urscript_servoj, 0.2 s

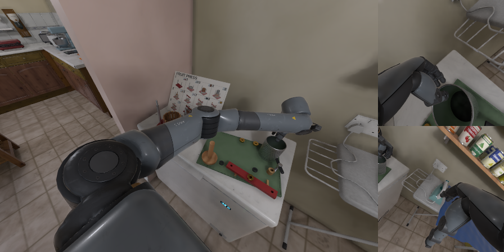R joints 6 76 32 124 79 -97 28, 467 -414 364, 0 0 -100, 100 0 0, 96, tips 17 -13 122, 29 106 123, 6 107 125, -18 107 121. L joints 75 19 -66 57 53 -68 52, 733 -4 112, -15 0 -99, -99 4 15, 21, tips 17 -28 123, 25 -65 125, 6 -65 125, -14 -66 121. Torso joints 683. Base. Head 42 43. Camera 112 55 593, 54 48 -69, 67 -75 0
servoj([0.0980, 1.3206, 0.5638, 2.1720, 1.3788, -1.6957, 0.4803]) # right
rq_move(0) # right
set_thumb([0.017, -0.013, 0.122]) # right
set_index([0.029, 0.106, 0.123]) # right
set_middle([0.006, 0.107, 0.125]) # right
set_ring([-0.018, 0.107, 0.121]) # right
servoj([1.3011, 0.3360, -1.1509, 0.9880, 0.9319, -1.1882, 0.9139]) # left
rq_move(200) # left
set_thumb([0.017, -0.028, 0.123]) # left
set_index([0.025, -0.065, 0.125]) # left
set_middle([0.006, -0.065, 0.125]) # left
set_ring([-0.014, -0.066, 0.121]) # left
set_torso([0.683])
set_base([0.000, 0.000, 0.0000])
set_head([0.7280, 0.7560])

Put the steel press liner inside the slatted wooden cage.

rq_move(226) # left
set_thumb([0.017, -0.033, 0.123]) # left
set_index([0.025, -0.060, 0.125]) # left
set_middle([0.006, -0.060, 0.125]) # left
set_ring([-0.014, -0.061, 0.121]) # left
